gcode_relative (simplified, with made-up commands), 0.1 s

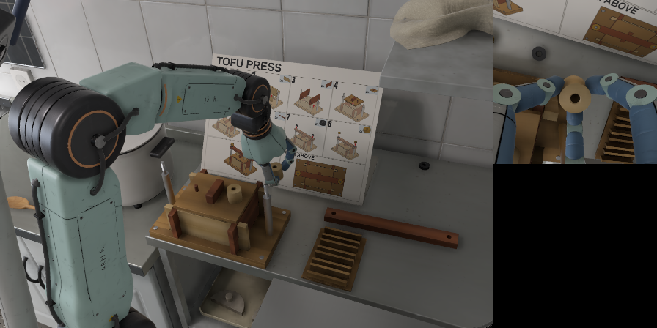R 440 26 118, 33 3 -94, 6 -100 -1, 24, tips 0 -20 146, 18 10 146, -17 10 146. Base. Camera -167 -479 774, 56 54 -63, 64 -76 -9

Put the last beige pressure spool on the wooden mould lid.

G91 G1 X-14.8 Y13.5 Z9.3 A0.3 B0.2 C1.8 S9.5
